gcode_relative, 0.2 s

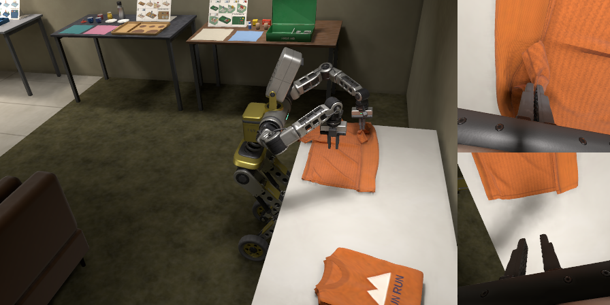R 388 -330 1073, 5 0 -100, 100 0 5, 22. L 511 202 863, 10 0 -100, -100 1 -10, 4. Base. Camera 477 -1894 2133, -29 77 -57, 95 30 -9

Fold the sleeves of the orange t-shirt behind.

T2 G91 G1 X0.7 Y-0.3 Z0.0 A0.0 B0.0 C0.0 S0.4
